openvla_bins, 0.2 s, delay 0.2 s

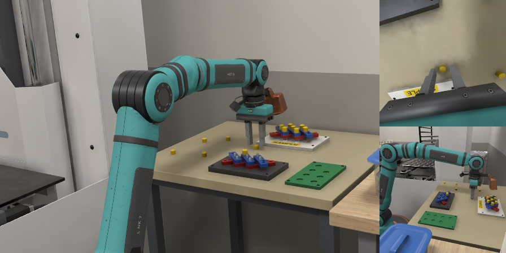R 213 48 1829, 8 97 25, -80 -8 59, 34. Camera 549, -8 -96 -25

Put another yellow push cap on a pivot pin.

128 128 128 128 128 128 79
